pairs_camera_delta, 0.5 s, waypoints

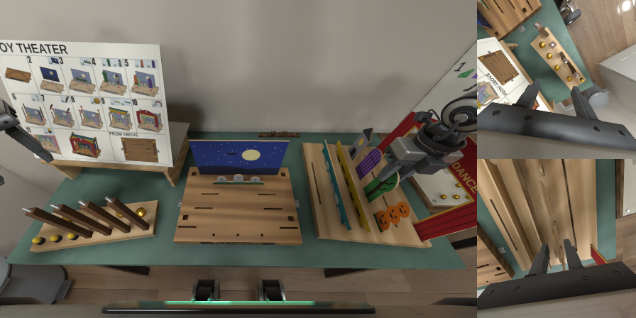R 402 46 464, 0 62 78, 100 7 -5, 30. L -374 12 301, 0 62 79, -71 56 -44, 60. Base. Head 0 52. Camera 527, 0 -61 -79

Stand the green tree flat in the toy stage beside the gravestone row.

R: position x=+0 y=+0 z=+0 grip=-30 | base forward=+0 left=+0 turn_left=+0.0 | head pan=+0.0 tilt=-0.1
